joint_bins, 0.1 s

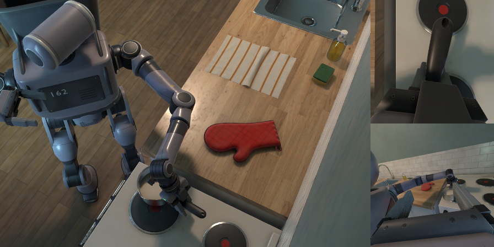R joints 55 42 -4 144 -87 65 22, 297 -99 339, 36 93 -7, 93 -36 -1, 94. L joints 82 29 -75 65 -128 86 -112, 649 290 43, 40 28 -87, 57 -82 1, 30. Torso joints 356. Camera 1129 151 1362, -52 15 -84, 29 96 -1

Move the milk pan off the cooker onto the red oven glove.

128 128 128 128 128 128 128 255 128 128 129 126 130 131 129 55 128
